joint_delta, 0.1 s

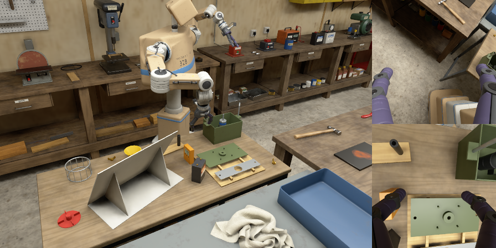R joints 77 61 -80 99 -85 13 74, 325 -341 175, -14 32 -94, 62 77 17, 87, tips 0 -52 146, 0 51 146. L joints 66 121 -31 140 -59 24 -131, 294 428 434, 65 -19 -73, -2 -97 24, 126, tips 0 75 146, 0 -74 147. Torso joints 671. Base. Camera 747 -1579 924, -33 80 -49, 92 39 1

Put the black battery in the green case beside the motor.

R571498376435531496359501t500500500i500501500 L502500495502501497499500 T502 B500500500
